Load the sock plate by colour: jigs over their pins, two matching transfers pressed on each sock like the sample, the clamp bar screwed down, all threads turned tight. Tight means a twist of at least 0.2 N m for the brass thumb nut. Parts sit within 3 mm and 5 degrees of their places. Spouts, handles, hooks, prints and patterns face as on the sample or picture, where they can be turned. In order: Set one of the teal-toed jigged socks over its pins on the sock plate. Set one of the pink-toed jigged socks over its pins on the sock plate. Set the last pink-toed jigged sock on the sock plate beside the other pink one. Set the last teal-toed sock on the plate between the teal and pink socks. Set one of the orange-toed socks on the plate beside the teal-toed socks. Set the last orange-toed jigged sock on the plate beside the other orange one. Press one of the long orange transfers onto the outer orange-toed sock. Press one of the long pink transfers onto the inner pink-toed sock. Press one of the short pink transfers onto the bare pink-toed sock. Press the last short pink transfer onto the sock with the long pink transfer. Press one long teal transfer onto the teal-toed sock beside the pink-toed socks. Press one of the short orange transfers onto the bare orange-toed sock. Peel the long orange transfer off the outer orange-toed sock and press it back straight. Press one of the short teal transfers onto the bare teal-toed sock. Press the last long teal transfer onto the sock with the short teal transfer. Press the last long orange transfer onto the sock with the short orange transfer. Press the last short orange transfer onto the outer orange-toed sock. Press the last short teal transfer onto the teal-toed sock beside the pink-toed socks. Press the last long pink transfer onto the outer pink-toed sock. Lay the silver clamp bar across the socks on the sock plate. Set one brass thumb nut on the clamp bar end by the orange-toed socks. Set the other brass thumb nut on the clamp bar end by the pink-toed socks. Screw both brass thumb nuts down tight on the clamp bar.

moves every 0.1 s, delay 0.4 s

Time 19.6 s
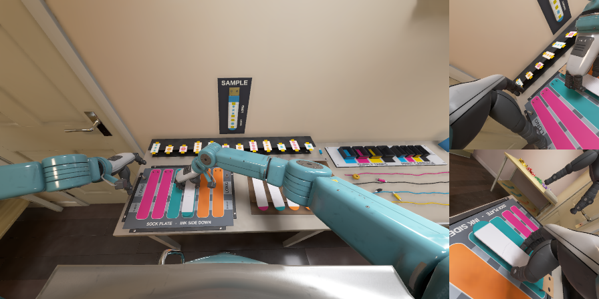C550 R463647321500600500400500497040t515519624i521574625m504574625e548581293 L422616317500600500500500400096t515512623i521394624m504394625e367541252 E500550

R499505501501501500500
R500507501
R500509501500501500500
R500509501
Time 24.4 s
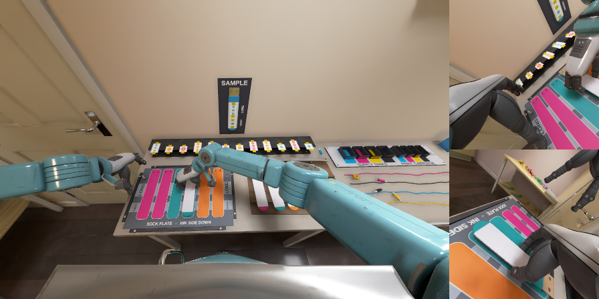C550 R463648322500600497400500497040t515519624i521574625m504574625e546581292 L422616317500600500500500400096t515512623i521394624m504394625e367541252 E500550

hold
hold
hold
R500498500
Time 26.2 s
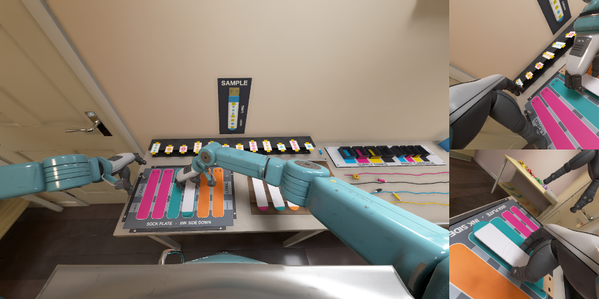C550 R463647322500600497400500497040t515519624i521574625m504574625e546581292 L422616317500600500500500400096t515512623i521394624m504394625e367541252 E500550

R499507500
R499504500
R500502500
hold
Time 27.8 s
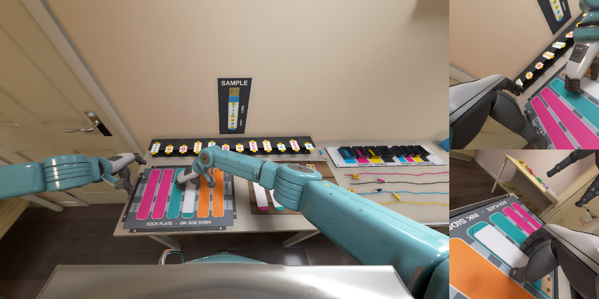C550 R462652323500600496400500497044t516517625i521576625m504576625e542582290 L422616317500600500500500400096t515512623i521394624m504394625e367541252 E500550

R505486500e513492509
R514481500
R528477501
R541480501500501500500t500499500
R550488501
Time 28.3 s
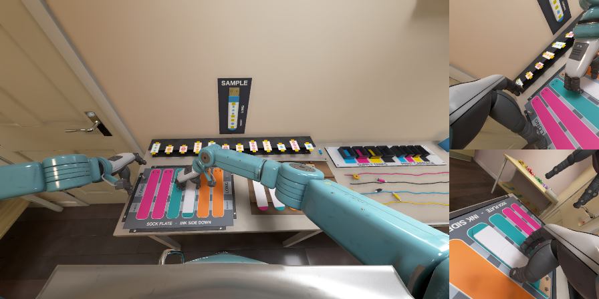C550 R463649323500600496400500497048t515515625i521579625m504579625e546580292 L422616317500600500500500400096t515512623i521394624m504394625e367541252 E500550

R555495501500501500500
R557499501e552496493
R558500501e550494490
R558500501500501500500e547494487
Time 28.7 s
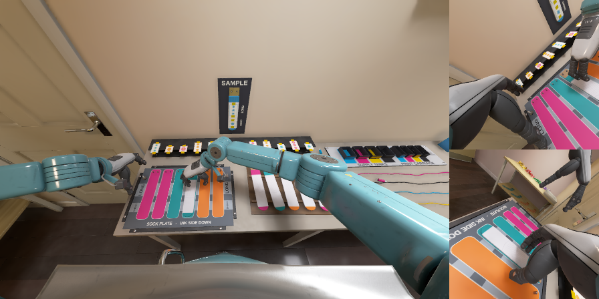C550 R473641323500600497400500498051t515514625i521580625m504580625e559578295 L422616317500600500500500400096t515512623i521394624m504394625e367541252 E500550

R558501501
R558501501500501500500
R557500502
R557500501500501499500
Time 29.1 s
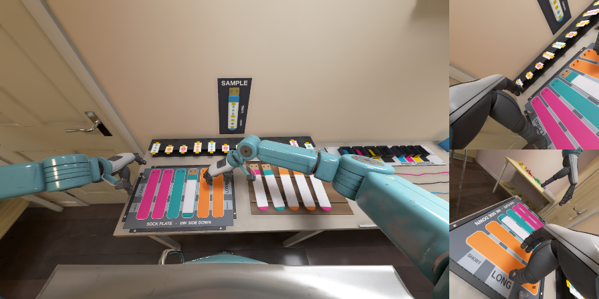C550 R497640324500600497400500499052t515514625i521580625m504580625e581577293 L422616317500600500500500400096t515512623i521394624m504394625e367541252 E500550

R558500502
R558500501500501500500
R558500501500501500500e527488480
R558500502e524487481
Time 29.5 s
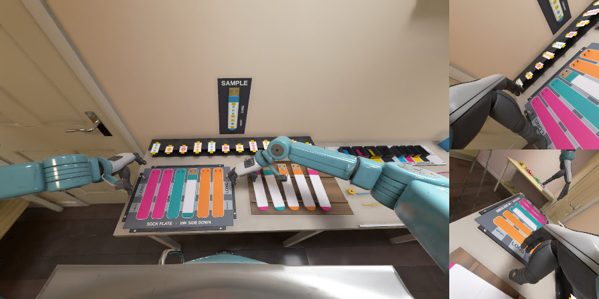C550 R524640324499600498400499500052t515513625i521580625m504580625e603574282 L422616317500600500500500400096t515512623i521394624m504394625e367541252 E500550

R558501502500501499500e520489482
R557501501e518490482
R558500501500501500500
R558500501501501500500
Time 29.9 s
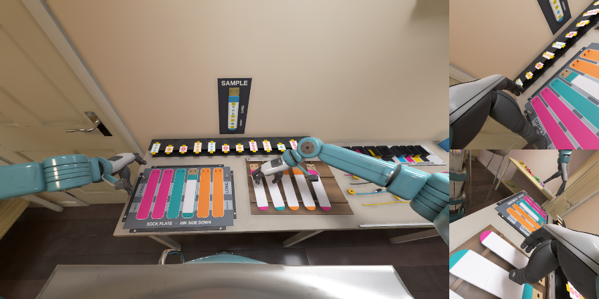C550 R546640325500600498400500502052t515513625i521580625m504580625e613570275 L422616317500600500500500400096t515512623i521394624m504394625e367541252 E500550

R557500502
R555501501500501500500
R549503501
R540506501500501499500
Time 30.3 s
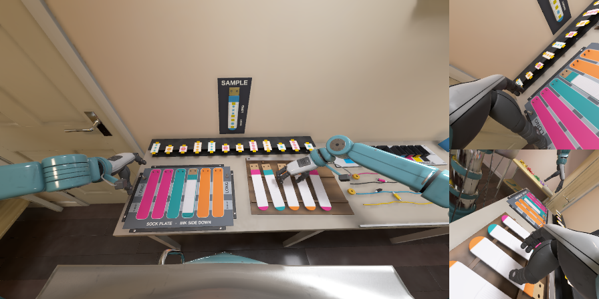C550 R571640325500600499400500503052t515513625i521580625m504580625e620566268 L422616317500600500500500400096t515512623i521394624m504394625e367541251 E500550

R530508501
R520507500
R511505500
hold
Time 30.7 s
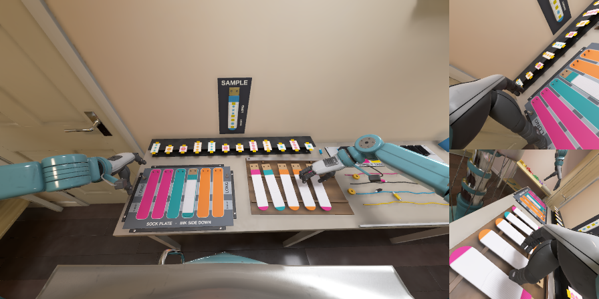C550 R596640326499600499400499504052t515513625i521580625m504580625e623565264 L422616317500600500500500400096t515512623i521394624m504394625e367541251 E500550

hold
hold
R500503501
R501507501501501500500
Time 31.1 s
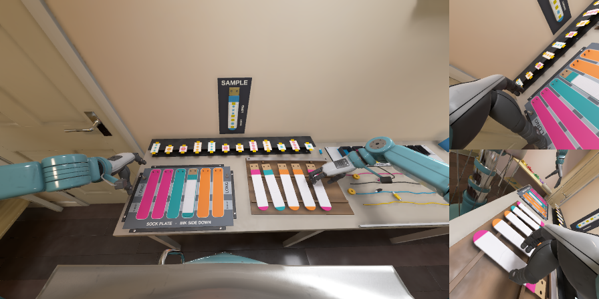C550 R603643326500600500400500505052t515513625i521580625m504580625e622566265 L422616317500600500500500400096t515512623i521394624m504394625e367541251 E500550

R500511501
R500513500e495504505
R500513500
R500510500
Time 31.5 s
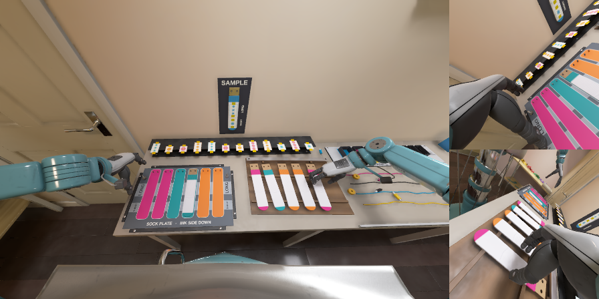C550 R603644326500600500400500505052t515513625i521580625m504580625e622567265 L422616317500600500500500400096t515512623i521394624m504394625e367541251 E500550

R500507500
R500503500
R500501500
Rt500503500i500497500m500497500
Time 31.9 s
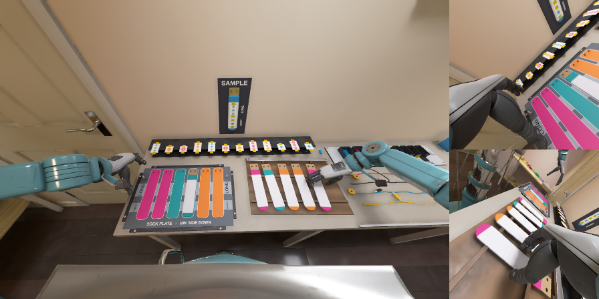C550 R603649326500600500400500506052t515513625i521580625m504580625e620568267 L422616317500600500500500400096t515512623i521394624m504394625e367541252 E500550

Rt500509500i500492500m500492500
Rt500502500i500499500m500499500
Rt500506499i500497499m500499499
Rt500501500i500499500m500499500
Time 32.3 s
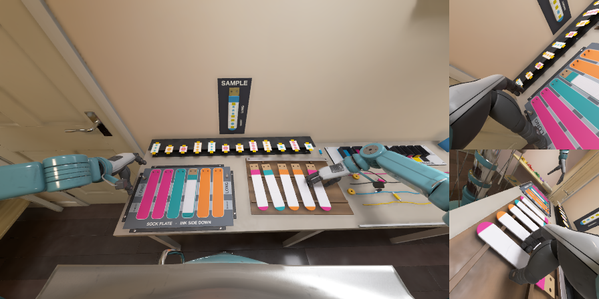C550 R603650326500600500400500506052t515514625i521580625m504580625e619569267 L422616317500600500500500400096t515512623i521394624m504394625e367541252 E500550

Rt500505499i500495500m500497500
Rt501508499i500493500m500496500
Rt501509498
Rt501510499i500494499m500496500
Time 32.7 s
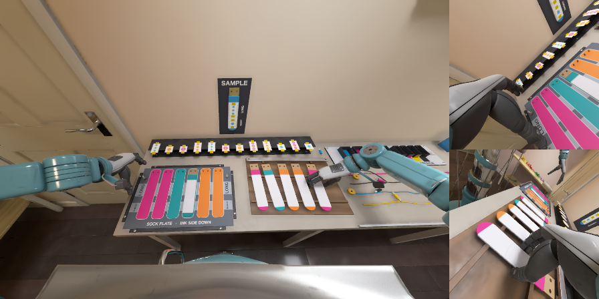C550 R603650326500600500400500506042t515519624i521576625m504577625e619569267 L422616317500600500500500400096t515512623i521394624m504394625e367541252 E500550

Ri500494499
Rm500496499
hold
hold
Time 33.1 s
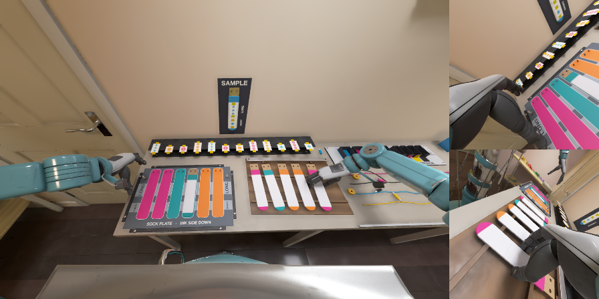C550 R603650326500600500400500506040t515520624i521574626m504575625e619569267 L422616317500600500500500400096t515512623i521394624m504394625e367541252 E500550

R500496500
R499491500
R495484500
R489479500
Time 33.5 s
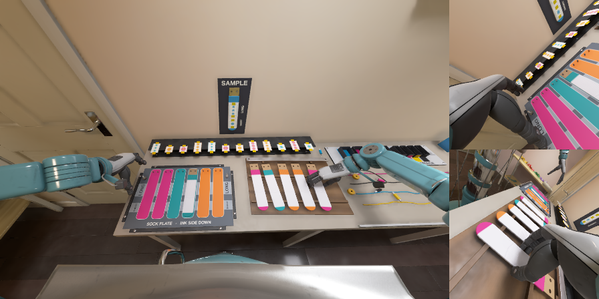C550 R603650326500600500400500506040t515520625i521574626m504574625e619569267 L422616317500600500500500400096t515512623i521394624m504394625e367541252 E500550

R475477500
R461480500
R450488500500499500500
R444495500e496501508
